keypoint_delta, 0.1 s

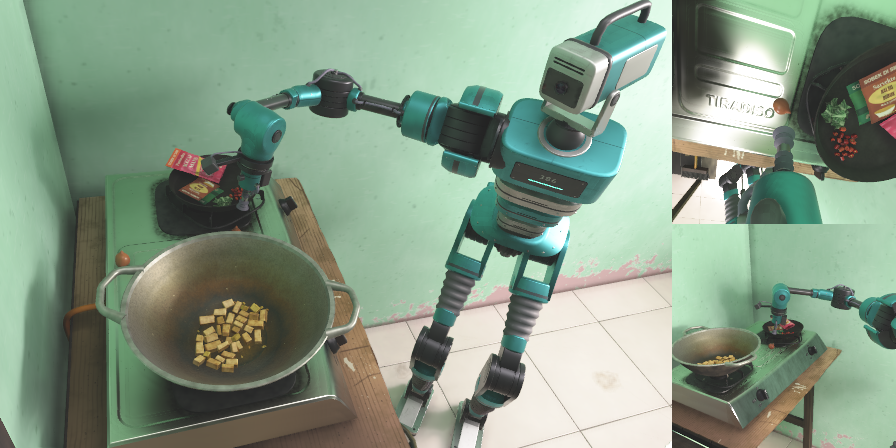R -113 693 875, -19 98 -7, -70 -9 71, 40. Camera 1633, 7 63 77, 99 -11 0

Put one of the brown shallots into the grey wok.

R500503499499500500499500501
